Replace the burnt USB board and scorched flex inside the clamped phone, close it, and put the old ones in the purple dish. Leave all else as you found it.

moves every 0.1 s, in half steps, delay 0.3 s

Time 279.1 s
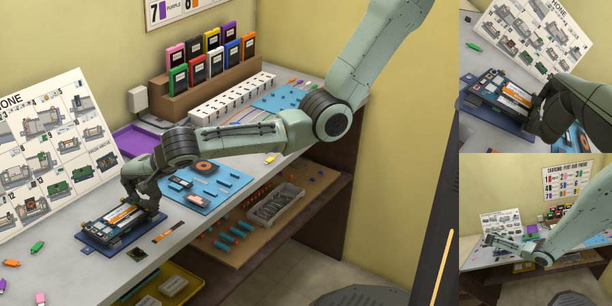C532 R449710528497599511428491569002t522541629i524572631m508552589r487549579e554653537

R474502484496502506500
R486508492
R496516498
R502518500
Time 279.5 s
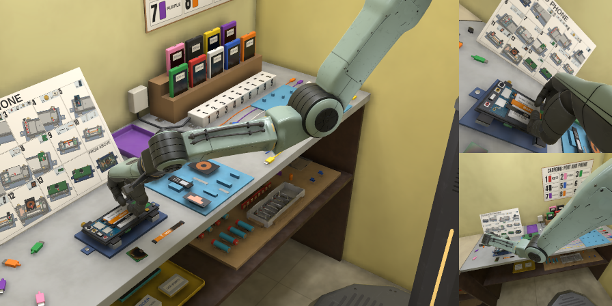C532 R442710524494599509430490570002t522541629i524572631m508553589r487548580e549649534

R504514498
R504518498t500499501
R504522498
R504526500
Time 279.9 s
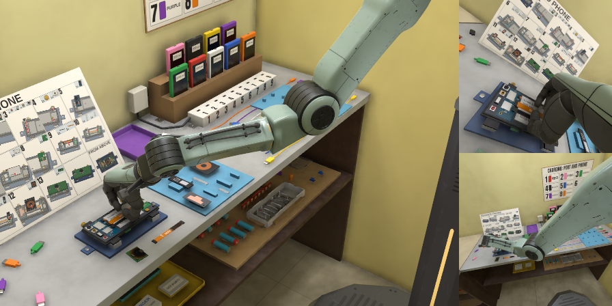C532 R440712522492599507430489571001t522542627i524572631m508553589r487548580e547647533

R504528500t501495504
R504528500t501495505i500500501
Rt502494506
hold
